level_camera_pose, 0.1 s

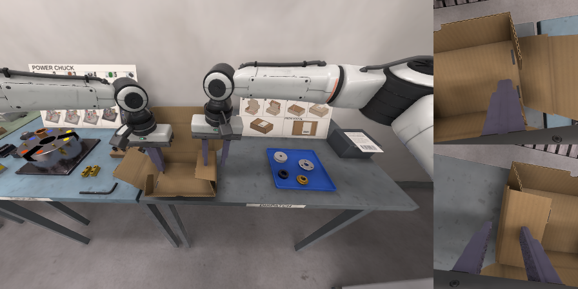R -8 369 312, -6 100 1, -100 -6 -1, 45. L -192 396 312, 0 100 2, -100 0 2, 0. Base. Head -5 43. Camera 456, 0 68 73, 100 0 0
R498592328494600501400494499045 L452599328500600502400500502000 B500500500 E500500

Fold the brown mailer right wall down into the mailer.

R498589328494600501400494499045 L451600328500600502400500502000
